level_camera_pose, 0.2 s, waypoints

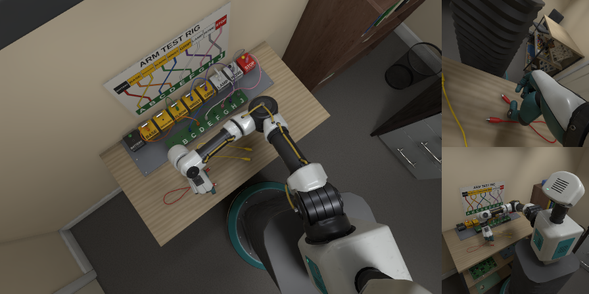R -38 1018 56, 15 98 8, 46 0 -89, 11, tips 17 28 107, 18 65 108, 6 43 74, -10 40 67, -22 39 60. Base. Camera 1096, 1 98 19, 100 -1 0
R490754264515598508546500411011t500500500i500500500m500500500r500500500l500500500 B500500500

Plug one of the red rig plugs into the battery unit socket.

R490755264517598508544500410011
